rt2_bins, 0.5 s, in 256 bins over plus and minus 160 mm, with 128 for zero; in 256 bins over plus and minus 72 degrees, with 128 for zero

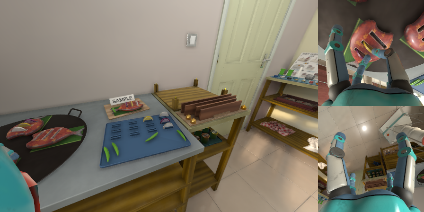R 300 -379 423, 0 0 -100, 0 100 0, 126, tips 0 -73 123, 72 0 123, 0 72 123, -72 0 123. L 0 563 59, 0 0 -100, 63 77 0, 8, tips 0 11 123, 77 0 122, 0 -10 123, -77 0 121. Base. Head 40 27. Camera 145 59 333, 68 57 -45, 64 -77 0

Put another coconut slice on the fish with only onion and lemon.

0 128 128 128 128 128 128 0 128 128 128 128 128 128 128 128 128 128 128 128 210 86 140 128 128 131 218 128 128 129 140 128 120 128 128 128 117 128 119 128 128 128 128 128
